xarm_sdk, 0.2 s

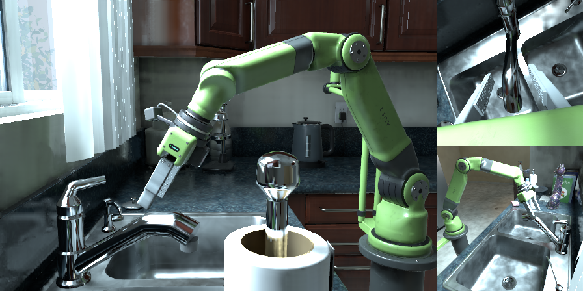R 531 139 1100, 50 -6 -87, -19 -98 -4, 70. Camera 433 798 1295, -3 -99 -15, -100 3 0
arm.set_servo_cartesian([531.1, 138.8, 1100.4, -177.6, -29.9, -12.1])
arm.set_gripper_position(570)

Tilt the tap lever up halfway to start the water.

arm.set_servo_cartesian([545.6, 123.3, 1117.8, -176.2, -35.3, -4.9])
